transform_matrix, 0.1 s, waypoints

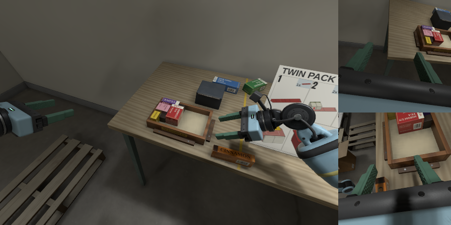R 505 -182 104, 28 76 -58, 94 -34 0, 73. L 501 333 201, 79 -44 -44, -48 -88 1, 81. Base. Head 0 46. Camera 167 0 527, 70 0 -72, 0 -100 0
right matrix: 0.195 0.941 0.277 0.505 0.548 -0.339 0.765 -0.182 0.813 0.003 -0.582 0.104; gripper: 0.073
left matrix: 0.384 -0.484 0.786 0.501 -0.205 -0.875 -0.438 0.333 0.900 0.008 -0.435 0.201; gripper: 0.081
base: 0.000 0.000 0.000
head: 0.001 0.802

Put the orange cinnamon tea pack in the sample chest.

right matrix: 0.203 0.929 0.309 0.486 0.511 -0.370 0.776 -0.205 0.835 0.000 -0.550 0.102; gripper: 0.069
left matrix: 0.385 -0.483 0.786 0.501 -0.205 -0.876 -0.437 0.333 0.900 0.007 -0.436 0.201
head: -0.002 0.802
